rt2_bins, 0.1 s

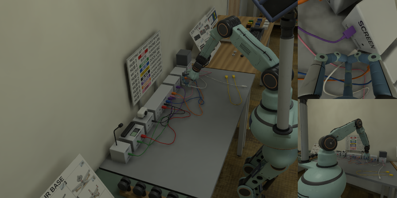R 574 -265 843, 47 2 -88, 38 -91 19, 1, tips 0 -7 134, 6 4 130, -7 7 134. Base. Camera -65 1486 1977, 40 -73 -55, -90 -42 -9

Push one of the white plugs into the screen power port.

0 129 128 128 128 128 128 255 128 128 128 128 128 128 128 128 128 128 128 128
